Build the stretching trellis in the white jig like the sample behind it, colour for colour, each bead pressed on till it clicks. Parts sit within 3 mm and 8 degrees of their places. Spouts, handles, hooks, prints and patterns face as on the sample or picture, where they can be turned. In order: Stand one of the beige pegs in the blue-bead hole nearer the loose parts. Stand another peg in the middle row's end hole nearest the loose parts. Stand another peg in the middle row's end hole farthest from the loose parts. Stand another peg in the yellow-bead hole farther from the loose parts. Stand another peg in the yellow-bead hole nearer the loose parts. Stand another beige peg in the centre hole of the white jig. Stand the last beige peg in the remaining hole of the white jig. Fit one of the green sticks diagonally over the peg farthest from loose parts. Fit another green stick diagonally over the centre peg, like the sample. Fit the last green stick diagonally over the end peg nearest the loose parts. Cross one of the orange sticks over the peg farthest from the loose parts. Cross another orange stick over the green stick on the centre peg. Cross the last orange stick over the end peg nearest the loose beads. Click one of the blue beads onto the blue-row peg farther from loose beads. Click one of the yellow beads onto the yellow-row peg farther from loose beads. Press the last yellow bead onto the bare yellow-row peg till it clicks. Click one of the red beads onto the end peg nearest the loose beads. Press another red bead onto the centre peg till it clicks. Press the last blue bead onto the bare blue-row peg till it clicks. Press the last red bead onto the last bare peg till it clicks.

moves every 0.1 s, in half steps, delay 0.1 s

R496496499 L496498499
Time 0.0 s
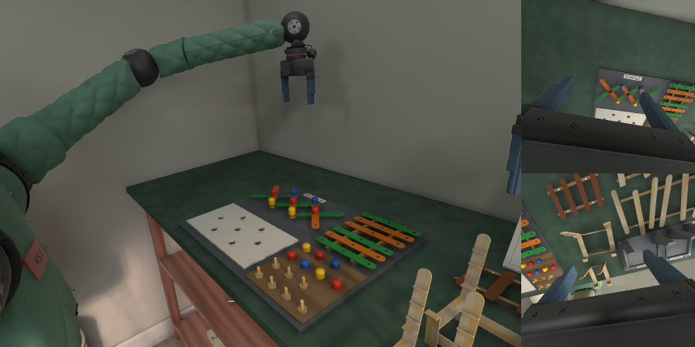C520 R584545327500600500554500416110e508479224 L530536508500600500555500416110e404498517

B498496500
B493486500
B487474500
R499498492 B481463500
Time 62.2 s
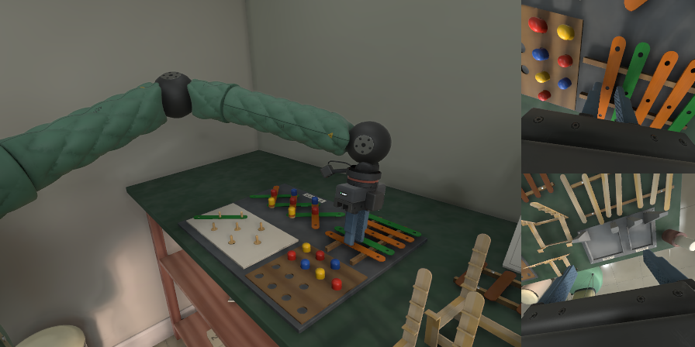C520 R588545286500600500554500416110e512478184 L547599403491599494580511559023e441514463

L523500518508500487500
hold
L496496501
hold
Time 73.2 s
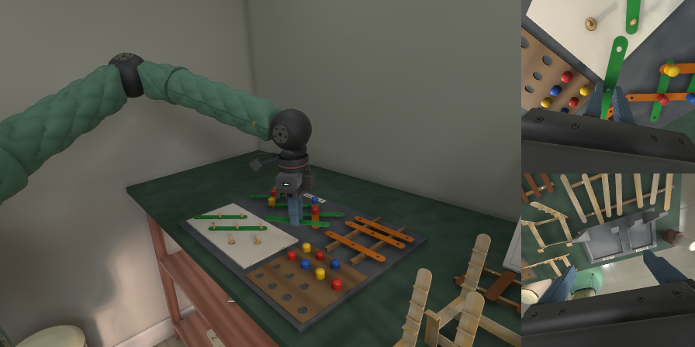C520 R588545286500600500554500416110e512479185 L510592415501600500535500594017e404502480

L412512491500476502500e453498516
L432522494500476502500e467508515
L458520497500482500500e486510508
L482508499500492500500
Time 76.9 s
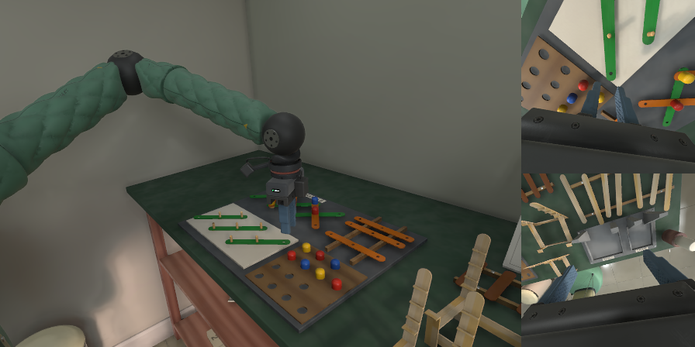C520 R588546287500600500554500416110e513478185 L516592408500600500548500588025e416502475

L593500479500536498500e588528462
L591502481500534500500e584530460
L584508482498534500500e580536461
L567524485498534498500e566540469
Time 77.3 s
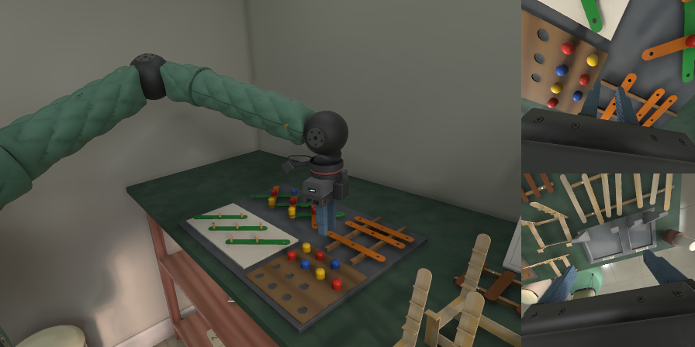C520 R588545286500600500554500416110e512478185 L536593403499600500570501572025e433507466

L544532489500530498500
L519520495500516498500
hold
hold
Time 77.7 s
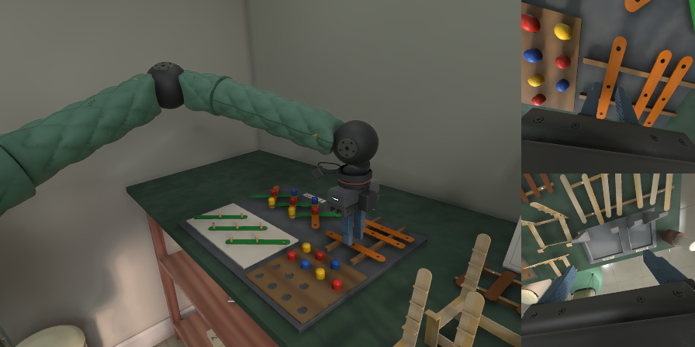C520 R588545287500600500554500416110e512478185 L545598401500600500581500559025e438511464

hold
L498504500
L498512500
L498514502
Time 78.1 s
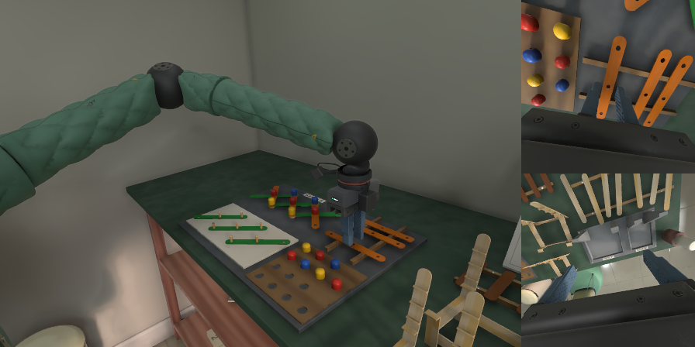C520 R588545286500600500554500416110e512478185 L545599401500600500581500559025e439512464

L496510501
L496504499
hold
hold
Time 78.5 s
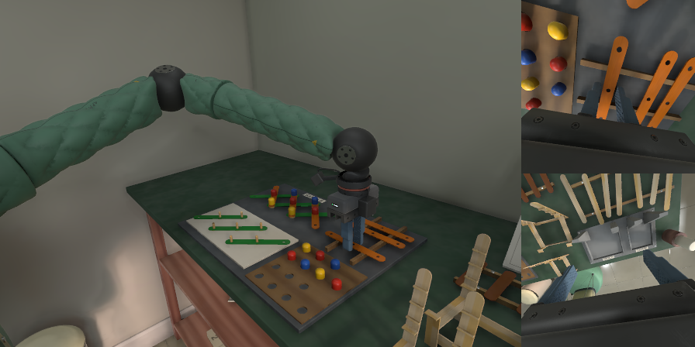C520 R588545286500600500554500416110e512478185 L545602401500600499581500559025e439513464

hold
L498498502500500500475
hold
hold
hold
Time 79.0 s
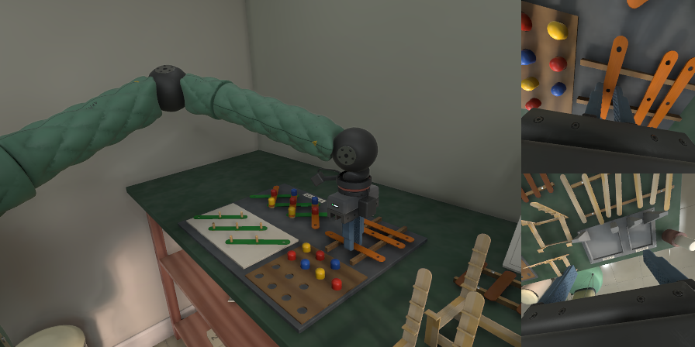C520 R588545286500600500554500416110e512478185 L545602401500600500581500559017e439513464

L498484500
L498462500
L485454507502506500500
L462462522502514500500
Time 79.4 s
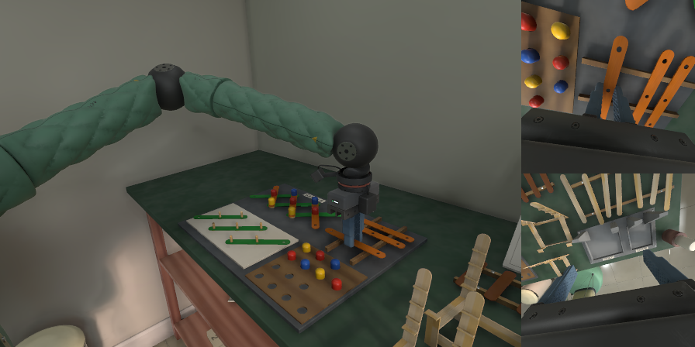C520 R588545286500600500554500416110e512478185 L545597401500600500581500559017e437510464

L439472536500520500500
L421484547498522500500e434500543
L412492552500522500500e425502546
L408494553500524500500e423510546
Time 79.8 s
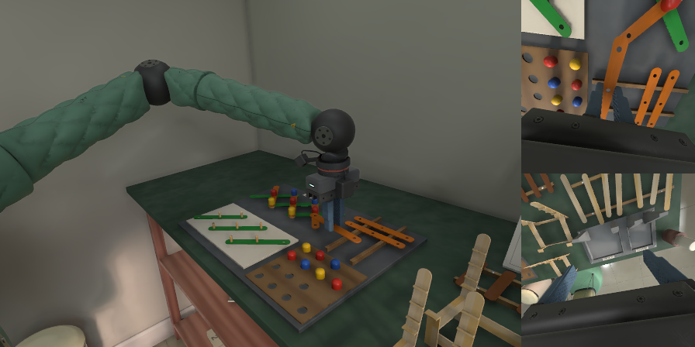C520 R588545287500600500554500416110e512478185 L531592410501600500589499546017e421508474

L408496553500524502500e419514545
L408496553500522502500e416510540
L412496552500522500500
L412498552500522500500
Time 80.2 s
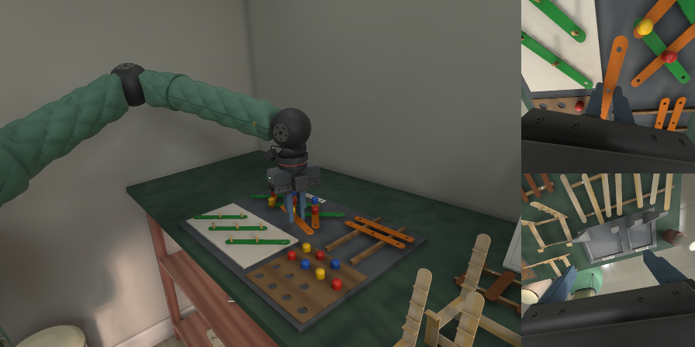C520 R588545286500600500554500416110e512479184 L511592421501600500596499529017e401510484

L408500553500522502500
L410500553500522502500e410518527
L410500553500522500500e409518521
L410500551500522500500e406522518
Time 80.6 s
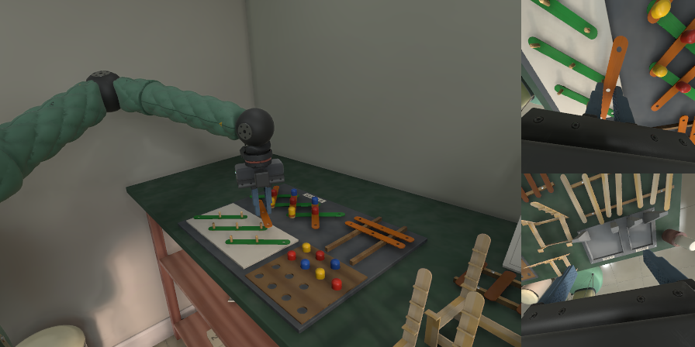C520 R588545287500600500554500416110e513478184 L492592434501600500599500512017e377514491

L410502551500522502500e404528516
L410502553502524502500e405530512
L419510547502524500500e415532508
L437520536500522500500e434530505
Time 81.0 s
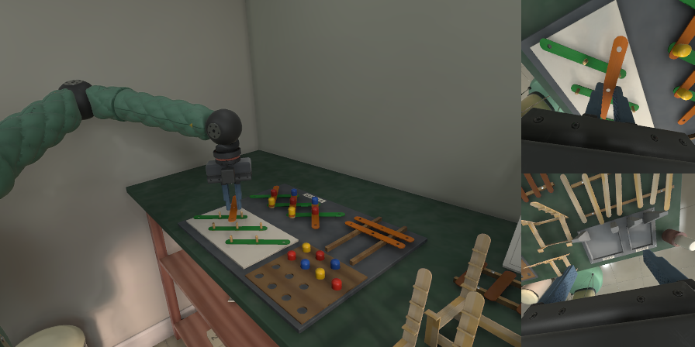C520 R588545286500600500554500416110e513479185 L472593445500600500600500495017e355520494

L461520524500516500500
L482510509500508502500
hold
L500498498500500500500
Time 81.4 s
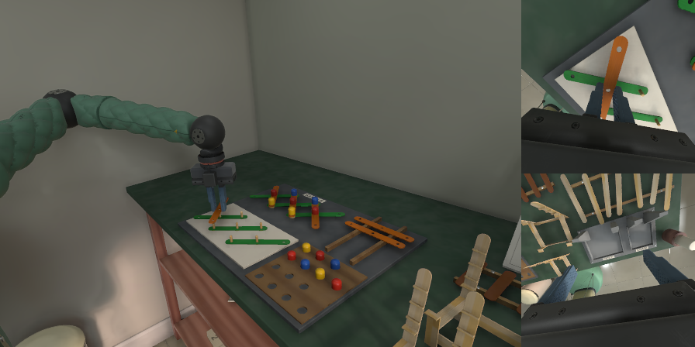C520 R588545287500600500554500416110e513479185 L466597449500600500599500485017e349523494

hold
L498498500
L498502500
L498506500
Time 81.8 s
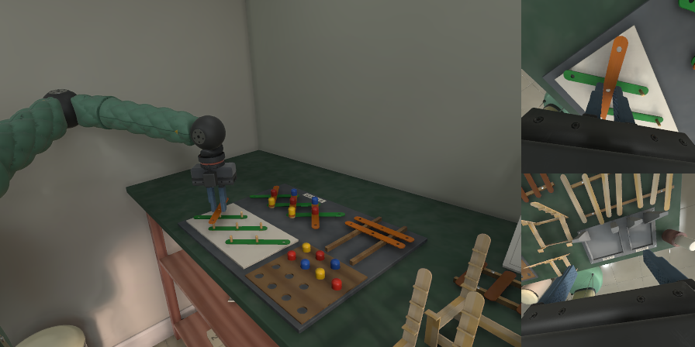C520 R588545287500600500554500416110e513479185 L466597449500600500599500485017e349523494

L498508500
L498508500
L498508500
L498510500
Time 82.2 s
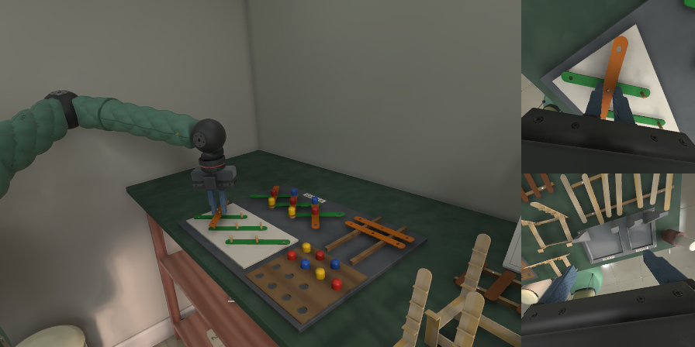C520 R588545287500600500554500416110e513479185 L466599449500600500599500485017e349524494

L498510500
L498508500
hold
hold
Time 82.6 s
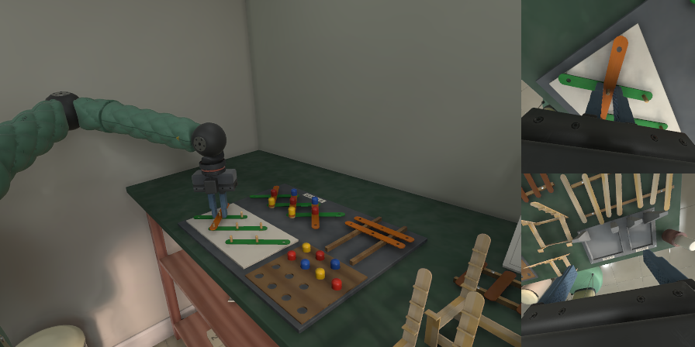C520 R588545287500600500554500416110e513479185 L466602449500600500599500485017e350525495

hold
L498498500500500498510
L498498500500500498508
hold
hold
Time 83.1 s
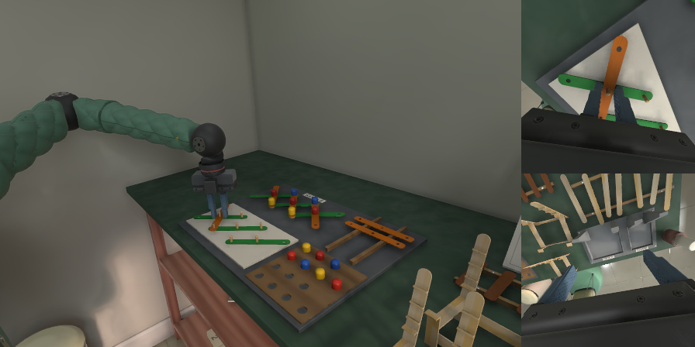C520 R588545287500600500554500416110e513479185 L466602449501600500599499485025e349525495

L498490500
L498470500
L505456497500498500500e513482498
L526458488500490500500e541472497
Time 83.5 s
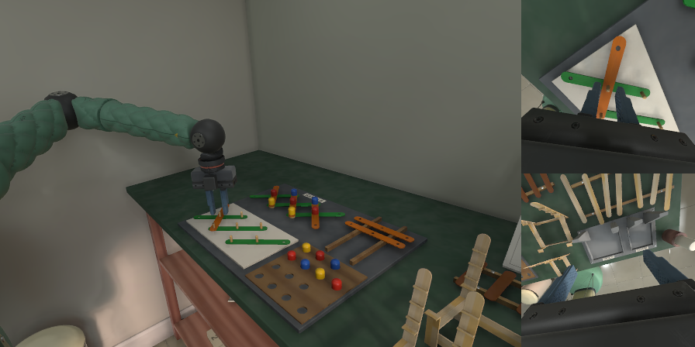C520 R588545287500600500554500416110e513479185 L466596449501600500599499485025e349523494

L552470479500482500500e574470496
L576484471500480500500e598470495
L587492466500480500500
L592494461500480500500
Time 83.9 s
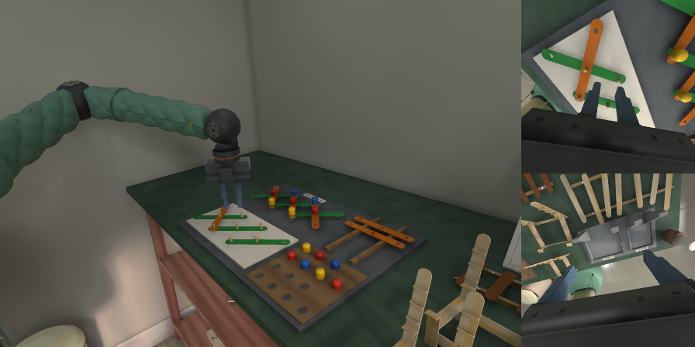C520 R588545287500600500554500416110e513479185 L482593443500600500600500500025e367516493

L590494463500480500500
L590494463500480498500e611486479
L590496463500480498500e608486474
L589496465500480498500e604490471
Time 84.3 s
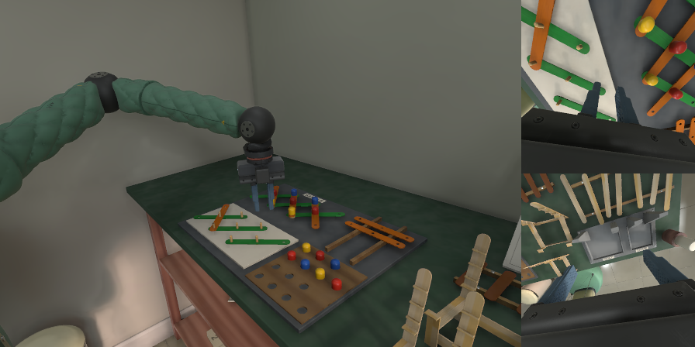C520 R588545286500600500554500416110e513479185 L502592434500600500599500515025e390512488

L589496465500480498500e603492467
L589496465500480498500
L589498465500480500500
L589500465500480500500
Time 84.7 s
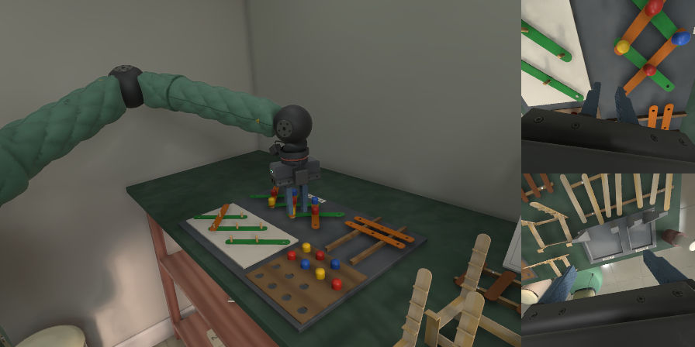C520 R588545286500600500554500416110e512479185 L523592426500600500595500530025e411510480

L589500465500478498500e597506454
L589500465498478498500e594506451
L589500465500480498500
L590502463500480498500
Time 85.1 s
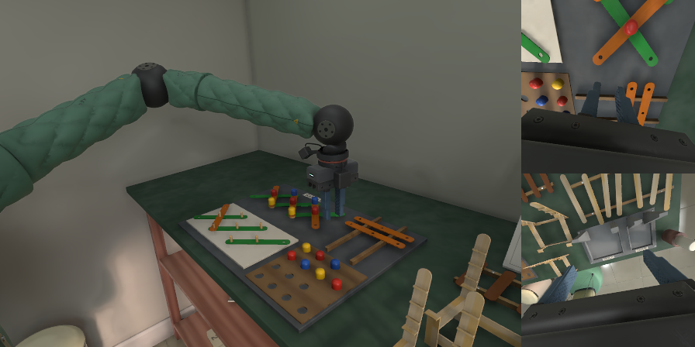C520 R588545286500600500554500416110e512478184 L543593418500600500589500546025e430510470

L583506466500480498500
L565522475500480498500
L543530483500484498500
L519518493500490498500
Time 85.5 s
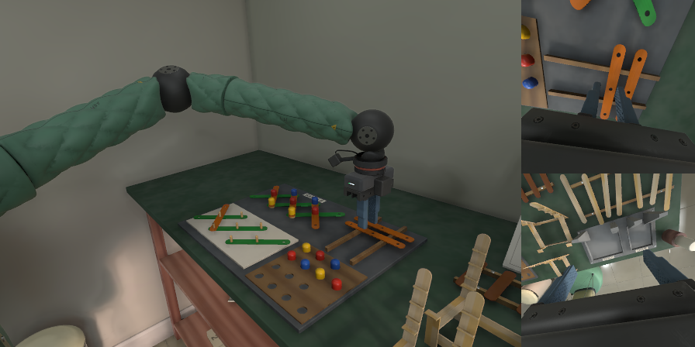C520 R588545286500600500554500416110e512478185 L558598411500600500581500558025e444514461

hold
hold
hold
L498504500
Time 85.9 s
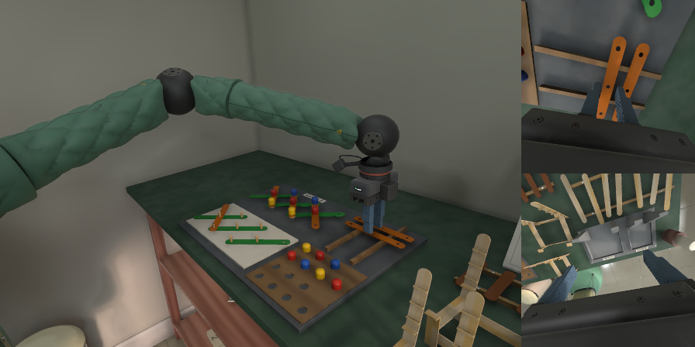C520 R588545286500600500554500416110e512478184 L559598411500600500581500559025e444515460

L498512500500502500500
L498514500
L496510501
L496504501
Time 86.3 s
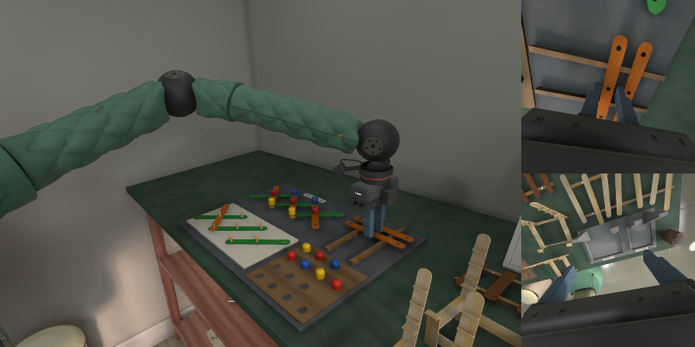C520 R588545286500600500554500416110e512478184 L559601411500600500581500559025e445516460

hold
hold
L498496500500500500475
hold
hold
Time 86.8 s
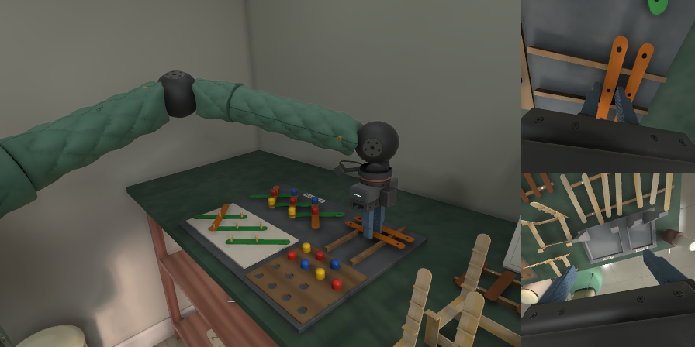C520 R588545286500600500554500416110e512478184 L559601411500600500581500559018e445516460

hold
L498494502
L498474502e508496491
L492456501e501484492
L469454505500510500500e485486507
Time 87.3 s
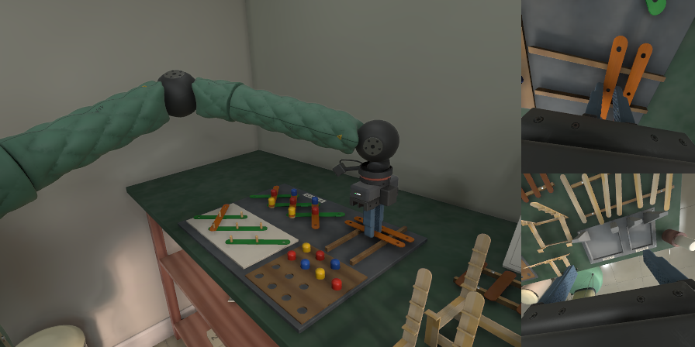C520 R588545287500600500554500416110e512478184 L559598411500600500581500559017e444513460

L443468512498522500500e465494526
L419478523498526500500
L402488526500526500500
L396494525500526500500
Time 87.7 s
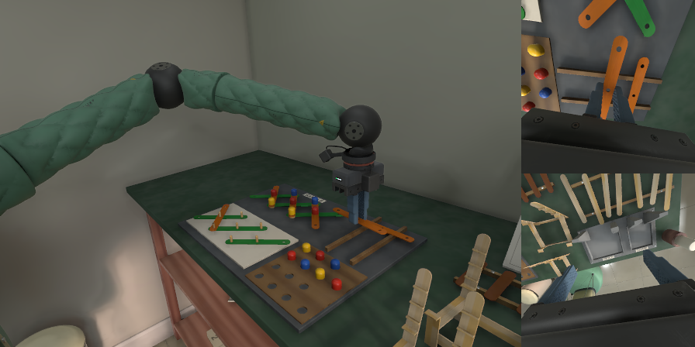C520 R588545287500600500554500416110e512478185 L545592415501600500589499545017e430510470

L397496523500524502500
L394496524500524502500e426506542
L396498525500526502500e422504539
L396498525500526502500e421508537
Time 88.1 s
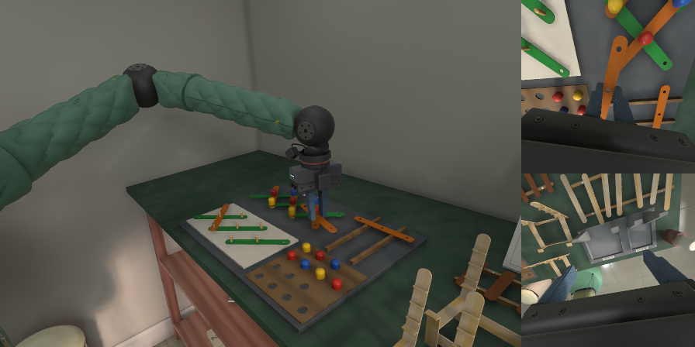C520 R588545286500600500554500416110e512478184 L523592420501600500596499528017e411510480

L394498524500526500500e415512536
L396500525500524500500e415514532
L394502526500526502500e414520530
L398504525500526502500e414520526
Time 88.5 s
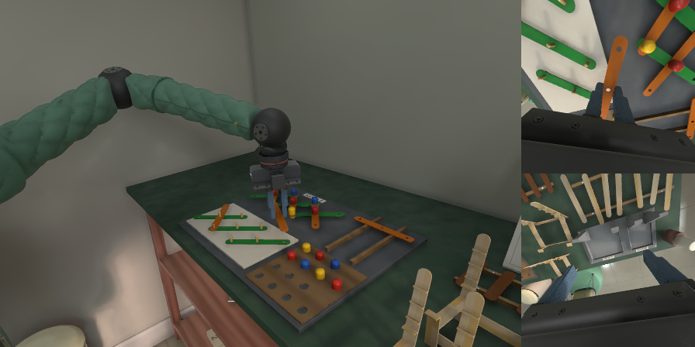C520 R588545286500600500554500416110e512478184 L500592426501600500600499508017e389512488

L403506524500524502500e415520522
L420514519500524502500e432524517
L441524514500524500500e456526511
L468518507500514500500
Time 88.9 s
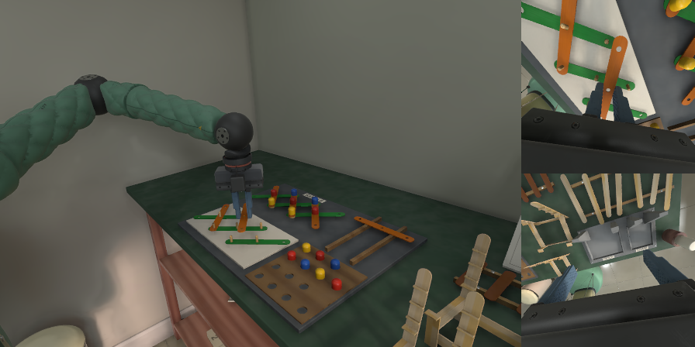C520 R588545286500600500554500416110e513479184 L481595431500600500599499489017e372517492

L489506502
hold
L498496500500500500500
L496496499
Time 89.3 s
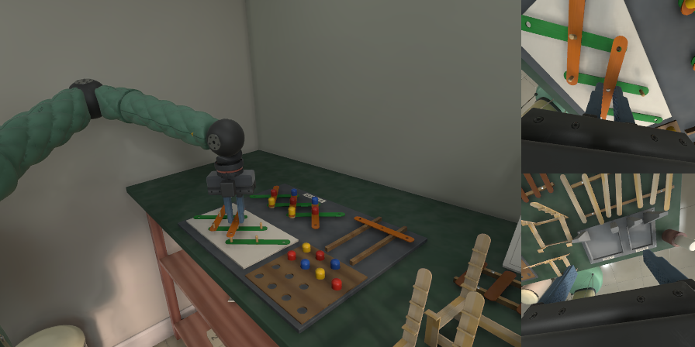C520 R588545286500600500554500416110e513479185 L479597431500600500599500485017e371517493

L496500501
L498504502500502500500
L498508500
L498510500
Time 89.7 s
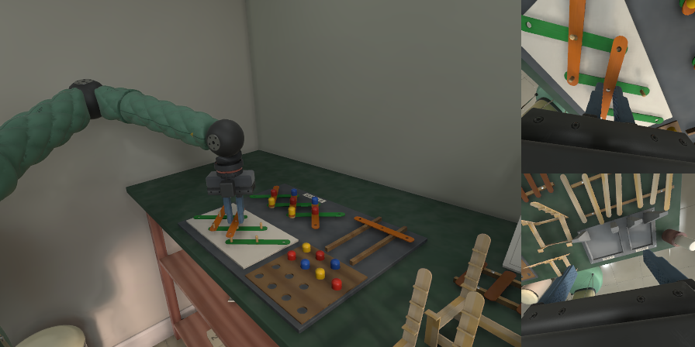C520 R588545286500600500554500416110e513479185 L479598431500600500599500484017e371518493

L498508500
L498508500
L496508499
L496510501
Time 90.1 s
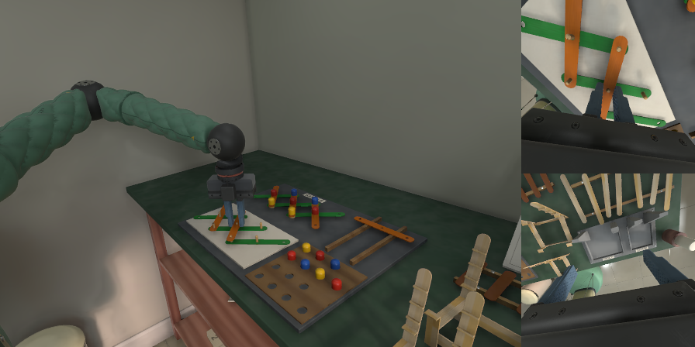C520 R588545286500600500554500416110e513479185 L479600431500600500599500484017e371519493

L498506502
hold
L498498500
hold
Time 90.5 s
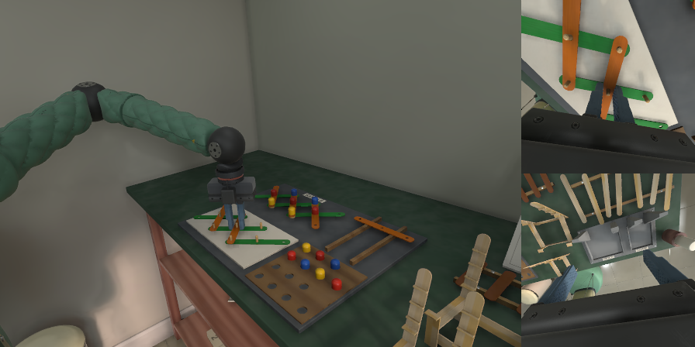C520 R588545286500600500554500416110e513479185 L479602431500600500599500484017e372519493

L498498500500500500510
L498498500500500500508
hold
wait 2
L498484502
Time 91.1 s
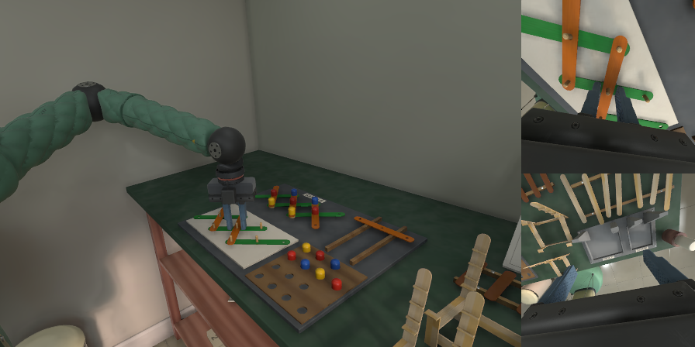C520 R588545286500600500554500416110e513479185 L479602431500600500599500484025e372519493

L498462502
L513454498500494500500e517478493
L538462492500484500500
L565476489500478500500
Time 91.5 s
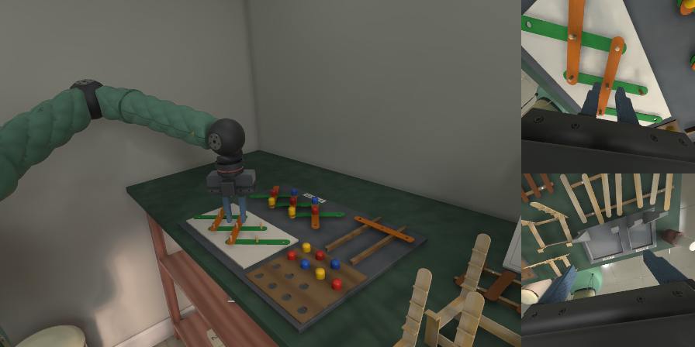C520 R588545286500600500554500416110e513479185 L481594431500600500599500487025e375515492

L586488486500476500500
L594494486500478500500e599486477
L596494484500478498500e600488473
L596492484500478498500e598494470
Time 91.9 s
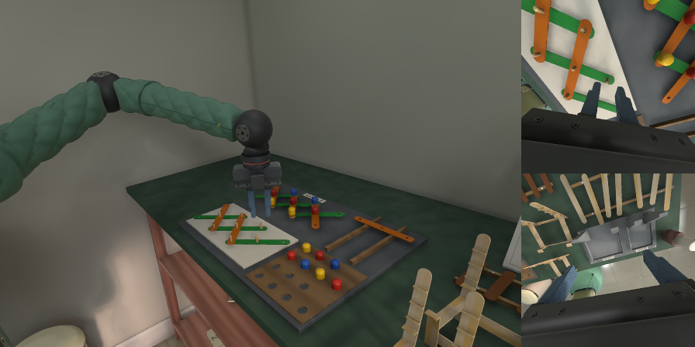C520 R588546287500600500554500416110e513479185 L500593428499600500600501505025e394511487

L594494484500478498500e597498468
L592498485500476498500e596500464
L596498486500476498500
L594498486500478498500
